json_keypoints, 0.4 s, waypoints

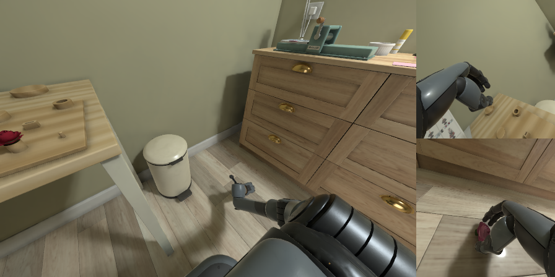R 423 -552 29, 31 -13 -94, -29 -96 4, 52, tips 17 13 123, 27 81 125, 6 81 125, -13 40 67. L 457 124 985, 53 -24 -82, -74 35 -58, 19, tips 17 -29 123, 25 -65 124, 6 -65 124, -13 -40 67. Base. Head -34 39. Camera 121 -48 903, 65 -44 -62, -56 -83 0
{"right": {"points": [386.3, -536.0, 142.0, 433.9, -517.8, 27.6, 413.1, -586.2, 30.5], "thumb": [16.7, 12.7, 123.3], "index": [26.6, 80.8, 124.6], "middle": [5.6, 80.8, 124.8], "ring": [-13.1, 40.5, 66.8]}, "left": {"points": [394.4, 152.6, 1082.6, 443.0, 130.8, 973.3, 471.9, 116.9, 996.0], "thumb": [16.7, -29.2, 123.2], "index": [25.2, -65.0, 124.1], "middle": [5.6, -65.1, 124.4], "ring": [-13.1, -40.2, 66.6]}, "base": [0.0, 0.0, 0.000], "head": [-0.592, 0.673]}

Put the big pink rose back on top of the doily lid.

{"right": {"points": [386.1, -536.1, 142.0, 432.0, -523.6, 27.9, 414.6, -580.6, 30.3], "thumb": [16.8, 16.7, 123.4], "index": [26.4, 73.1, 124.6], "middle": [5.6, 74.4, 124.8], "ring": [-13.3, 40.4, 66.1]}, "left": {"points": [394.3, 152.5, 1082.6, 443.1, 130.7, 973.4, 471.8, 117.0, 995.9], "thumb": [16.7, -29.1, 123.2], "index": [25.0, -65.0, 124.1], "ring": [-13.1, -40.1, 66.7]}}
